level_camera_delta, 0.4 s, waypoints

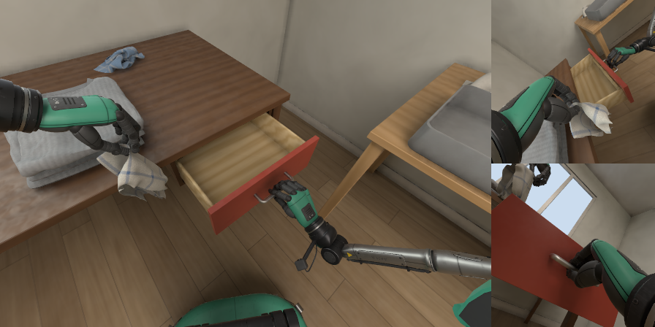R 99 538 306, -58 40 71, -26 -92 30, 0, tips 16 39 123, 20 50 125, 3 46 124, -12 52 120, -28 55 109. L -222 301 264, 13 98 11, -75 17 -63, 0, tips 15 -41 123, 21 -55 125, 5 -53 124, -13 -49 122, -28 -51 109. Base. Head -8 42. Camera 1236, 2 79 61, 100 -3 0

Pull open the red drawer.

R508499491499500501500t505533481i499479489m502494496r500498499l501496499 L500499500501500501500t501488495i499509497m500503499r500500500l500499500 B500500500
